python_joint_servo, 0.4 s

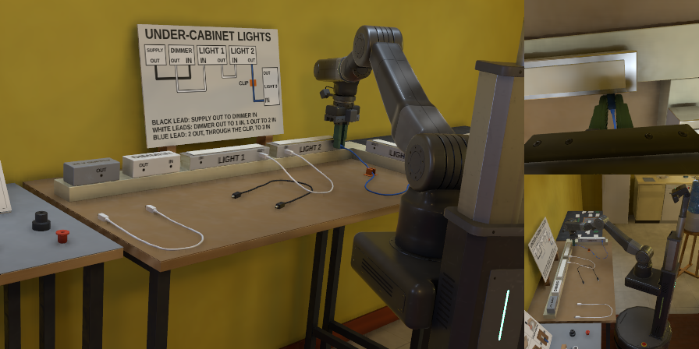R joints 0 70 28 0 82 -29, 795 -68 61, -1 0 -100, 48 -88 -1, 11. Torso joints 460. Base. Camera -1132 701 487, 93 -26 -25, -24 -97 8
arm.servo_j([0.003, 1.216, 0.495, 0.001, 1.439, -0.502])
arm.gripper.move(0.011)
torso.move(0.460)
base.move(0.000, 0.000, 0.000)

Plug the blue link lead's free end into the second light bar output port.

arm.servo_j([-0.004, 1.248, 0.429, 0.003, 1.467, -0.496])
arm.gripper.move(0.000)
